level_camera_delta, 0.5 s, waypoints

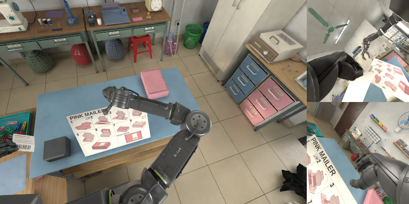R -188 625 404, -13 98 16, -64 -21 74, 31, tips 13 18 104, 18 61 105, 4 61 105, -11 62 102, -24 63 92. L -518 615 149, 59 68 44, -54 74 -41, 0, tips 13 -36 104, 19 -45 105, 3 -43 106, -10 -42 102, -23 -41 92. Base. Camera 1777, 5 84 54, 100 -6 0

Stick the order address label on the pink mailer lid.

R499500500500500500501t500500500i500500500m500500500r500500500l500500500 L499501500t500486495i499509496m501506497r500501499l500500500 B499481500
